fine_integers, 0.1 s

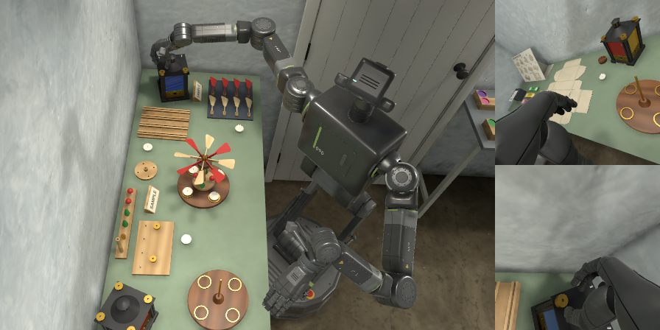R 159 -825 223, 0 0 -100, 25 -97 0, 33, tips 15 23 125, 24 71 125, 6 70 125, -10 41 66, -21 39 60. L 483 203 287, 0 0 -100, -100 0 0, 96, tips 15 12 123, 21 -106 124, 4 -106 125, -13 -107 122, -28 -104 102. Base. Camera 939 374 1521, -45 -37 -81, -74 67 10
15939,-82467,22271,31175,3881,-42,3270,1509,2295,12466,2384,7079,12523,591,7049,12505,-979,4056,6592,-2134,3854,5951,48323,20281,28702,22217,-22210,-8,9600,1509,1200,12308,2108,-10566,12423,401,-10620,12530,-1251,-10690,12154,-2812,-10438,10221,0,0,0

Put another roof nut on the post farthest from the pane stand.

15918,-82463,22216,31185,3876,-71,3275,1525,2297,12471,2346,7104,12523,587,7000,12503,-980,4056,6600,-2086,3875,5895,48325,20274,28678,22218,-22213,-2,9600,1509,1200,12308,2108,-10566,12423,401,-10620,12530,-1251,-10690,12154,-2812,-10438,10221,7,13,0
